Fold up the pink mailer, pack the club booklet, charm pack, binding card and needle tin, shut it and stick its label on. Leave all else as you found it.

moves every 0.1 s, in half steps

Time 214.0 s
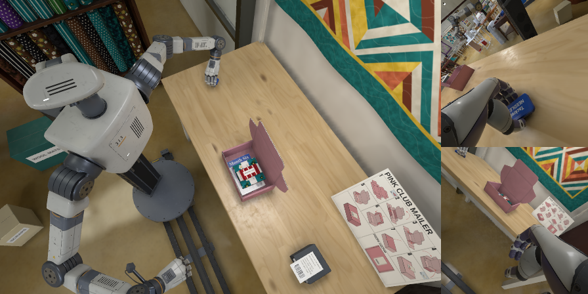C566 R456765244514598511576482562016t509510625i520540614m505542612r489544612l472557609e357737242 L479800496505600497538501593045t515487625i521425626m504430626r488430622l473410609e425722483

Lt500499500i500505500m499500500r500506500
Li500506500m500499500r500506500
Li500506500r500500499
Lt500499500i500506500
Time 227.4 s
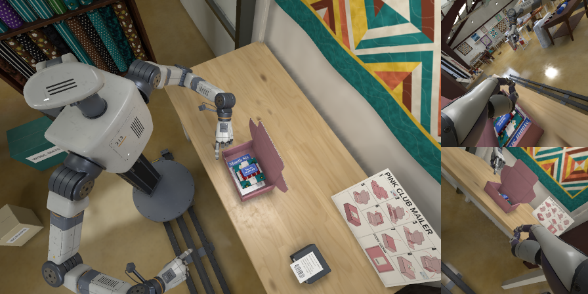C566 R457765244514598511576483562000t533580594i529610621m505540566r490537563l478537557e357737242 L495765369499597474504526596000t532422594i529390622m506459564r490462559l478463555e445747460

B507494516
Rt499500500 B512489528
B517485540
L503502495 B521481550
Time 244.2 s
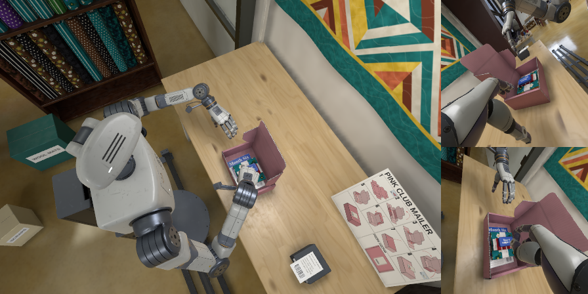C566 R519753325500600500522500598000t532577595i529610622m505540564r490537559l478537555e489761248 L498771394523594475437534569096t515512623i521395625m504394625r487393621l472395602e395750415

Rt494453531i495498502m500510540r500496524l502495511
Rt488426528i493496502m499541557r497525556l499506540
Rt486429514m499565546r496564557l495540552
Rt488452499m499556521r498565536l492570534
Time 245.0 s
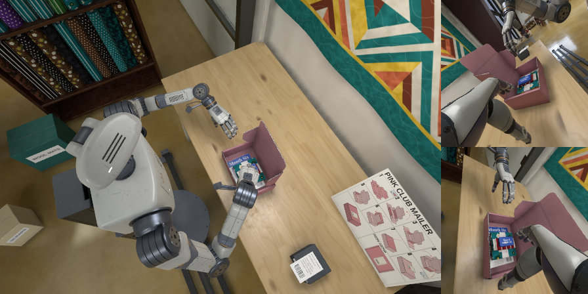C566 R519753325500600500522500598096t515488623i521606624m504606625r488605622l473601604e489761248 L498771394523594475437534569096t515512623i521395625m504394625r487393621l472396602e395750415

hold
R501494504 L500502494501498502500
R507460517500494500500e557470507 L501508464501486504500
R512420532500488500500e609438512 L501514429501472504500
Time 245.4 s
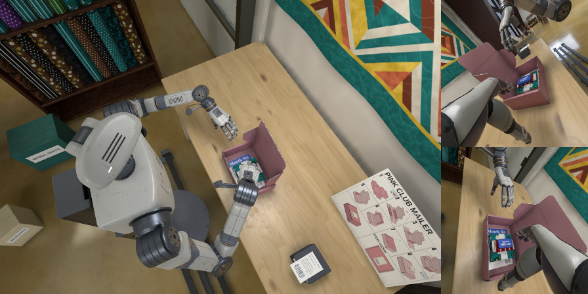C566 R519751326500600500520500598096t515487623i521606624m504607625r488607622l472604602e492759249 L498772392523594476434533567096t515512623i521395625m504394625r487393621l472396602e394750414

R519396540500486500500e637410516 L502516405501464504500
R519392540500486500500e630396520 L502514399503462503500e476542424
R522394543500488500500e617386520 L504514398504462505500e487548405
R525398547501488502500e599384524 L505514400503462503500e494550387
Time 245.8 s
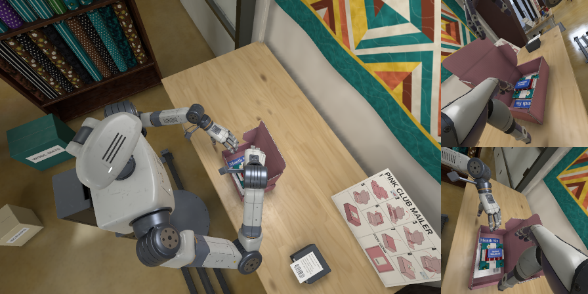C566 R524728335501600499510500599096t515487623i521606624m504607625r488607622l472604602e518740253 L499775371525596485417529547096t515512623i521395625m504394625r488393621l472396602e390758400

R542414554501490502500e573402538 L506516400503462503500e499548368
R559436561503492501500 L510518403503462503500
R576462569502494499500 L523526413504468505500e513530374
R588482573 L536538428503476503500e526518421
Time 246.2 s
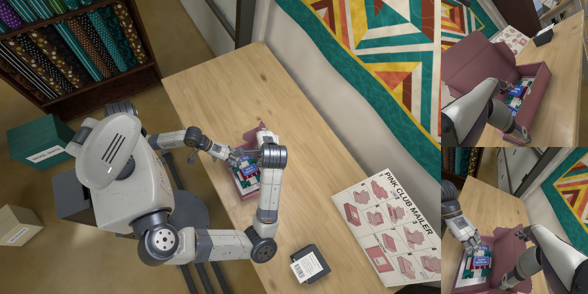C566 R535717347500600500505500600096t515487623i521606624m504607625r488607622l472604602e529724262 L501780353525596492407526527096t515512623i521395625m504394625r488393621l472396602e390766374

R593496571 L548548454503486501500e538510486
R594504573 L551552474e540504527
R589510571 L537548491e528502531
R578524564 L518544497
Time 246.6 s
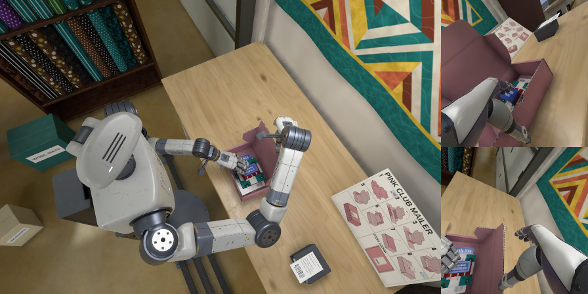C566 R553717361499600500505500600096t515487623i521606624m504607625r488607622l472604602e531716273 L510789348525597494406526523096t515512623i521395625m504394625r488393621l472396602e397767374

R547548538 L504540499
R517566514 L500536500
R498554501 L500524500
R499526498
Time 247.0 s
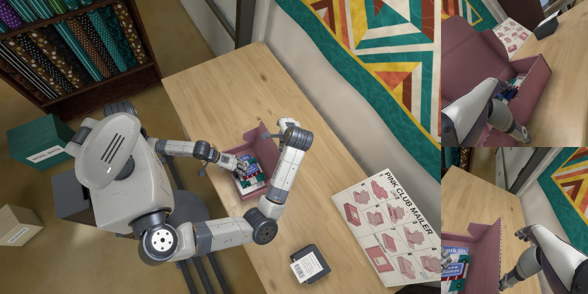C566 R557727364500600500505500600096t515488623i521606624m504607625r488607622l472604602e530719276 L510793347527596493407528523096t515512623i521394624m504391624r488393621l472396602e396767375

hold
Lm501504502
Lm501505502
Lm501506502
Lm500507502
R504502499
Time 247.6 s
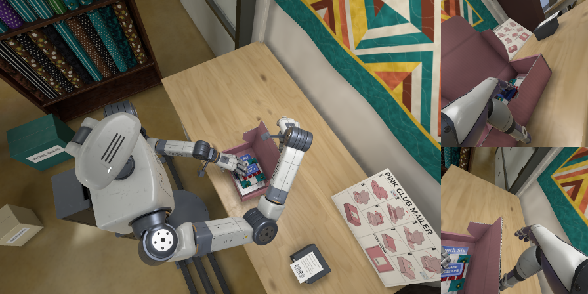C566 R557727364501600500505500600096t515488623i521606624m504607625r488607622l472604602e530719276 L510793347528596493407529523096t515512623i521394624m504390624r488393621l472396602e396767375

Lm501508503
Lm501509503
hold
Lm501510502
hold
R487502493503502501500 Lm500511502
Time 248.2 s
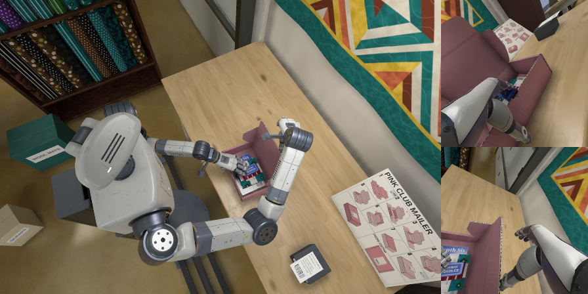C566 R557727364500600500505500600096t515488623i521606624m504607625r488607622l472604602e530720275 L511793347529596493407529523096t515512623i521395624m504391625r488393621l472396602e396767375

R458500480506504500500
R432502469508504500500 Lm500511502
R420504464511504501500 Lm500512502
R422508464513506500500
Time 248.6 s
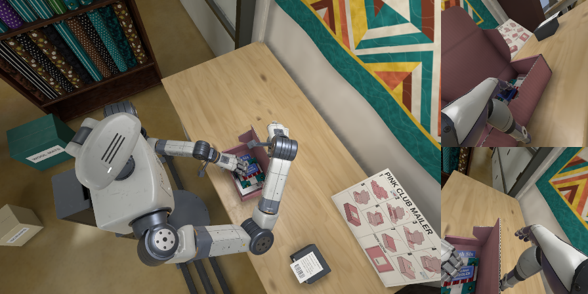C566 R546727359501600506507494600096t514488623i521606624m504607625r488607622l472604602e527727268 L511793347529596493407529523096t515512623i521395624m504391625r488393621l472396602e396767375

R424514465513508500500 Lm501512502
R426522464513508500500 Lm501513502
R427530466513506500500
R431538467513506500500t503499500
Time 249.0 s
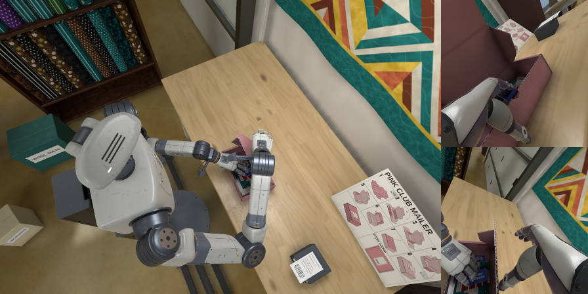C566 R529732352502599516513484598096t513488623i521606624m504607625r488607622l472604602e521737258 L511793347529596493407530523096t515513623i521395624m504392625r488393621l472396602e396767375

R434544468513506500500
R438548469512508498500 Li499499499m501514502
R441552470512508498500t503500500
R454544479510506499500t504500500 L491500499
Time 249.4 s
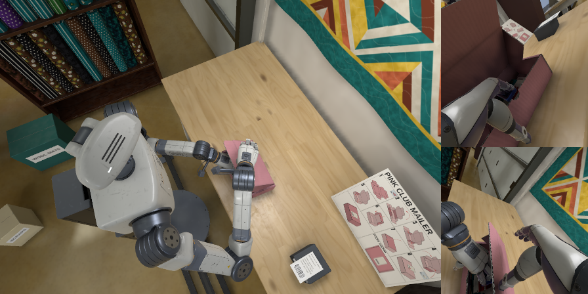C566 R517741346505597524517476595096t514488623i521606624m504607625r488607622l472604602e510747246 L511793347529596493407529523096t515513623i521396625m504393625r488393621l472396602e396767375

R476526489 L484476497i500497499
R493508498t503499500 L467454496m500513502
Rt502499500 L448444495501502504500i501497499m500502500
L423456507500508500500m499491499
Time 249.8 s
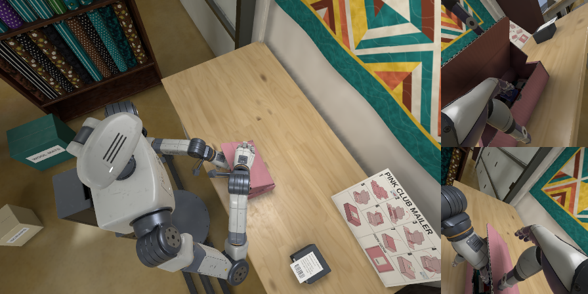C566 R515743346505597525518474595096t516488623i521606624m504607625r488607622l472604602e506749243 L503785346526596494407527524096t515513623i521394624m505404627r488393621l472396602e393767374

L408478527499516496500m499489498
Rt501499500 L408494554498526494500m500491499
Rt500499499 L419500577499532496500m500496499
R495512497502500499500 L442498596500534500500
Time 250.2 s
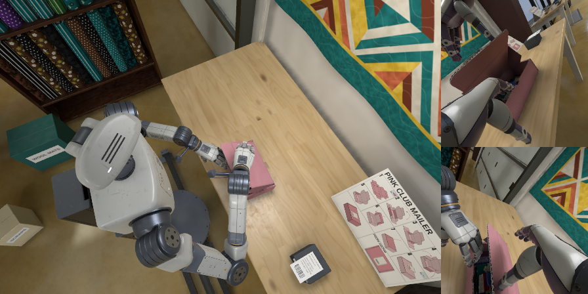C566 R515743346505597525518474595096t516487623i521606624m504607625r488607622l472604602e506749243 L486783357527595488413530539096t515513623i521395625m504394625r488393621l472396602e377755395

R482532489506502498500 L460496607501532504500
R469548482508504500500 L473494609502532506500e514362659
R466556479510506499500 L478494612502532506500e523356635
R469558482510506499500 L490494610502532508500e533382599
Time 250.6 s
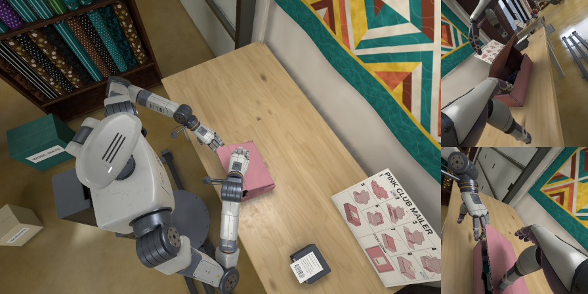C566 R510751343506595530520469593096t516488623i521606624m504607625r488607622l472604602e498753235 L481782378522596485423526558096t515513623i521395625m504394625r488393621l472396602e377729427

R472560484510506497500t500499500 L514494611504532507500
R475562487510506497500 L544494600504534505500
R479564488511506496500 L572492582503532503500
R484566488511506496500 L592492566504532505500
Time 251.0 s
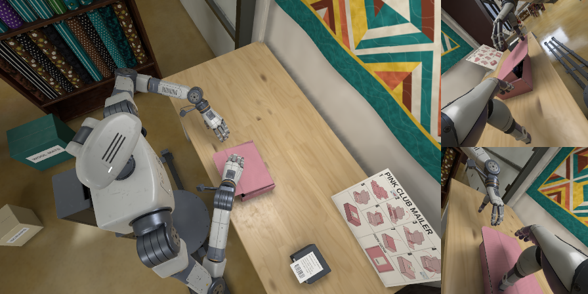C566 R505763340510593537523462590096t515487622i521606624m504607625r488607622l472604602e485756226 L490781397515597483436522574096t515513623i521396625m504394625r488393621l472396602e387724434

R488568489512506498500t501500500 L602492558506530505500
R491556492508504500500 L605492555506530505500
R496534495504502499500t501498499 L605494555506528505500
Rt500497499 L605494543505524503500
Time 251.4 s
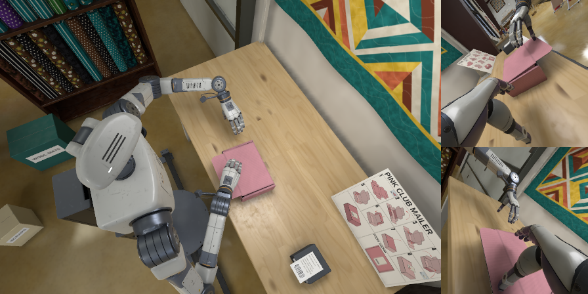C566 R504772339511591540524458587096t515487622i521606624m504607625r488607622l472604602e475757220 L507779407509598484450519585096t515513623i521395625m504394625r488393621l472396602e413734432

Rt500496498 L608496517503516501500
Rt499496498 L611498493503510501500
L613498480502506499500
L606502469502504499500
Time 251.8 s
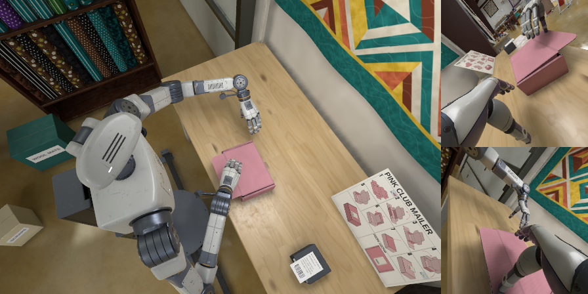C566 R504772339512591540524458587096t515483621i521606624m504607625r488607622l472604602e475757220 L528779407507598484458518589096t515513623i521395625m504394625r488393621l472396602e439734426

L593508450500504500500
Rt500501500 L579514429
L561520412
L547522402e538510459
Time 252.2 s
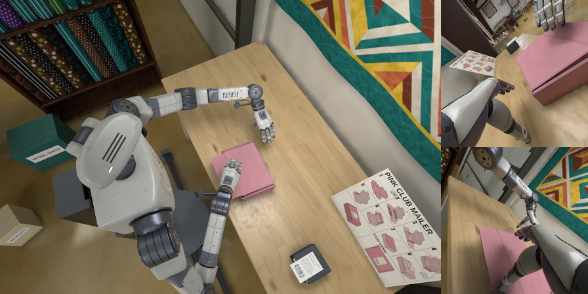C566 R504772339512591540525458587096t515484620i521606624m504607625r488607622l472604602e475757220 L546782393506598484460518590096t515513623i521395625m504394625r488393621l472396602e455733416

L539524396
L539522396501500497500
L539524396
L536524399
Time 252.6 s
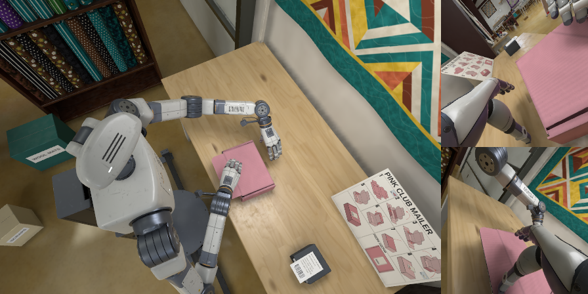C566 R504772339512591540525458587096t515484620i521606624m504607625r488607622l472604602e475757220 L553786372507599484460517590096t515513623i521395625m504394625r488393621l472396602e462736406

L527522404
L507520414
L484516434
L472512458
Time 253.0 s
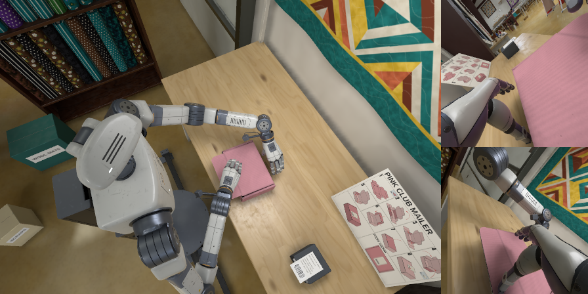C566 R504772339511591540525458587096t515484621i521606624m504607625r488607622l472604602e475757220 L554790357507599484460517590096t515513623i521395625m504394625r488393621l472396602e464739399

L480506483
hold
hold
L500500500
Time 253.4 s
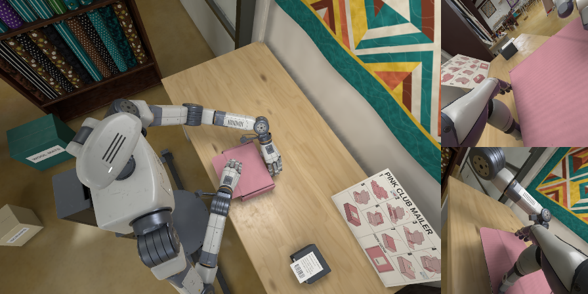C566 R504772339511591540524458587096t515484620i521606624m504607625r488607622l472604602e475757220 L552790356507598484460517590096t515513623i521395625m504394625r488393621l472396602e462741399

hold
hold
R498500501
R499500503
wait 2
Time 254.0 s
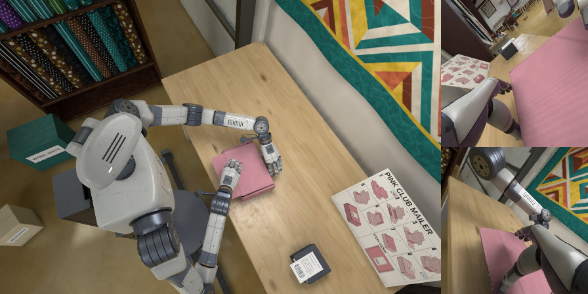C566 R504772339511591540525458587096t515484620i521606624m504607625r488607622l472604602e475757220 L552790356507598484460517590096t515513623i521395625m504394625r488393621l472396602e462741399

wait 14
Rt501500500
hold
Re506494494
Re537478484
R500500500e564462478
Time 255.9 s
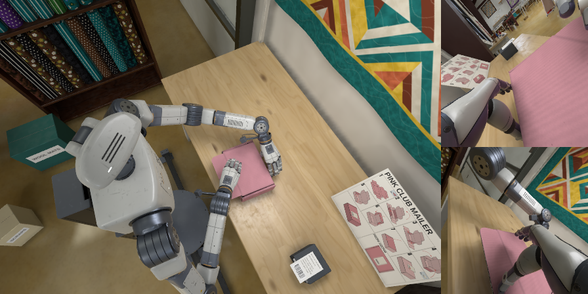C566 R504772339512591540524458587096t515484620i521606624m504607625r488607622l472604602e478755219 L552790356507598484460517590096t515513623i521395625m504394625r488393621l472396602e462741399

Re577456478
Re576452483
Re574452488
Re571450493
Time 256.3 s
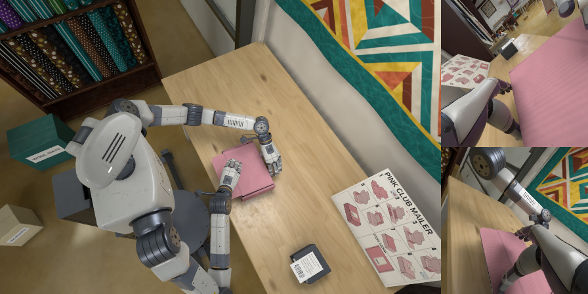C566 R504772339512591540525458587096t515484620i521606624m504607625r488607622l472604602e493746216 L552790356507598484460517590096t515513623i521395625m504394625r488393621l472396602e462741399

Re566452496
Re563450501
Re560450504
Re559450509
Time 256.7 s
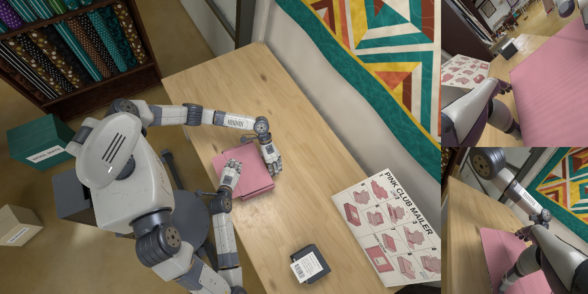C566 R504772339512591540525458587096t515484620i521606624m504607625r488607622l472604602e505737216 L552790356507598484460517590096t515513623i521395625m504394625r488393621l472396602e462740399

Re555452510
Re538464509
R500500500t499500500
hold
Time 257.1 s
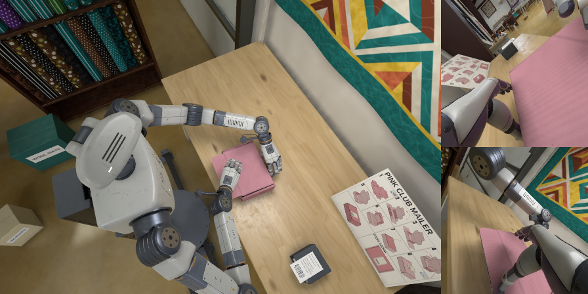C566 R504772339512591540525458587096t515484620i521606624m504607625r488607622l472604602e513730218 L552790356507598484460517590096t515513623i521395625m504394625r488393621l472396602e462741399

hold
R499512496504514499500
R500524492506526498500
R499534490510522497500
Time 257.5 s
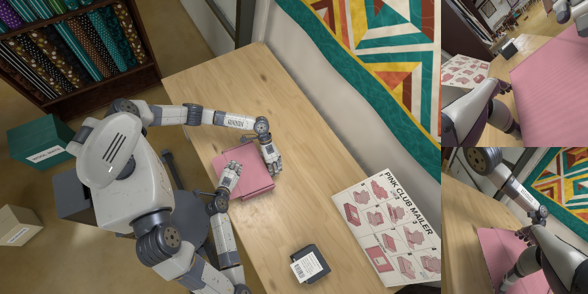C566 R504774339515590541531456584096t514484620i521606624m504607625r488607622l472604602e508734217 L552791356507598484460517590096t515513623i521395625m504394625r488393621l472396602e462741399

R502534493513510494500t501500500e457530484
R505534496515502493500
R512536498515500493500
R517536501517500493500
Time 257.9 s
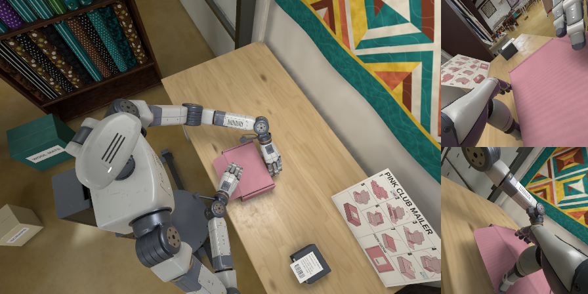C566 R505780338520585549533447578096t515484620i521606624m504607625r488607622l472604602e501739214 L552790356507598484460517590096t515513623i521395625m504394625r488393621l472396602e462741399

R520536502517500493500t501500500
R518534503515500495500t501500500
R511536501511500496500
R504540499509500495500
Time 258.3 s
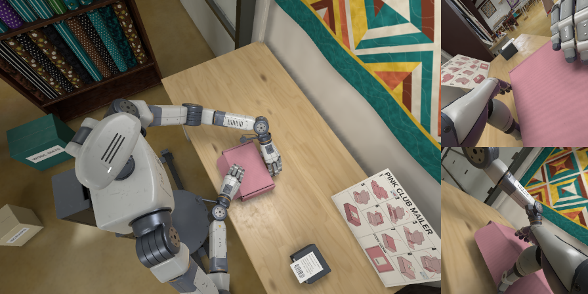C566 R508785338522580555531441574096t517484620i521606624m504607625r488607622l472604602e493744213 L552790356507598484460517590096t515513623i521396625m504394625r488393621l472396602e462741399

R499542496509500495500
R506522498511500495500t497501501e447526498
R511490503511500495500t496502501e468514497
R518472503511500495500t495502501e484504497
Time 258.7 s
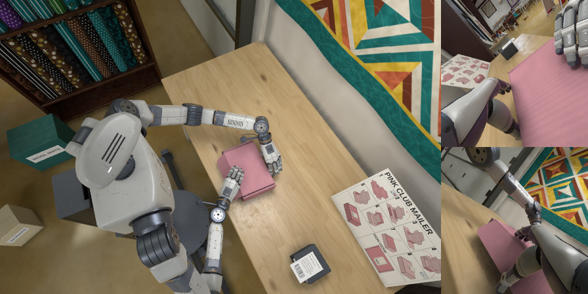C566 R508788338525576560530435570096t518480619i521606624m504607625r488607622l472604602e484748212 L552790356507598484460517590096t515513623i520396625m504394625r488393621l472396602e462741399

R518464505511500495500e486504496 Li501498499
R518464503511500495500t493505501
R516462503510500493500 Li502497499
R518464503508500493500t492505501 Lt501499500
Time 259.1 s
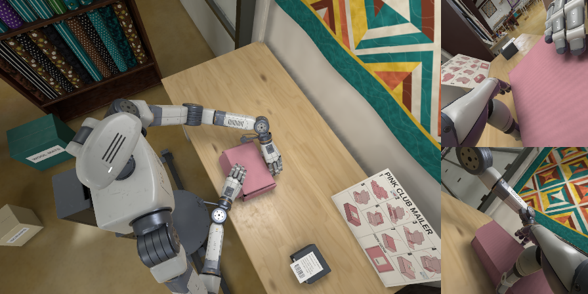C566 R510782338527571565528430566096t517481618i521606624m504607625r488607622l472604602e481749211 L552790356507598484459517590096t515513623i520396625m504394625r488393621l472396602e462741399

R520464504509500495500 Li503496498
R523466507t493504501
R522468510501498497500 Li503496499
R524470511496498499500t494503501 Li504496499
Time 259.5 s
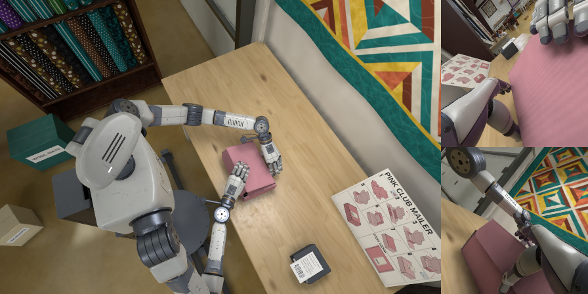C566 R514776340527570566527428564096t514482619i521606624m504607625r488607622l472604602e484748211 L552790356507598484459517590096t515511623i520395624m504394625r488393621l472396602e462741399

R525470513492500500500 Lt500501500
R525472513490500503500
R525474513489500504500t497502501
R530480516487498504500
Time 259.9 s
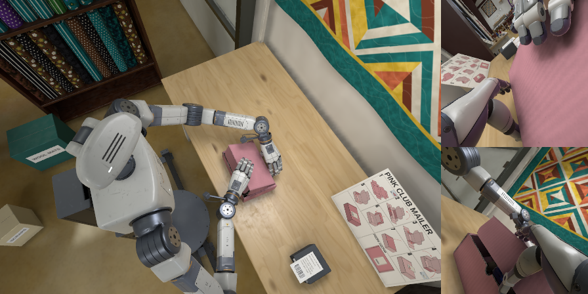C566 R517771342526574562530433568096t513482619i521606624m504607625r488607622l472604602e498741213 L552791356507599484459517590096t515513623i521393624m504394625r488393621l472396602e462741399

R533486517485498505500
R525494513t498503501
hold
Li501500500
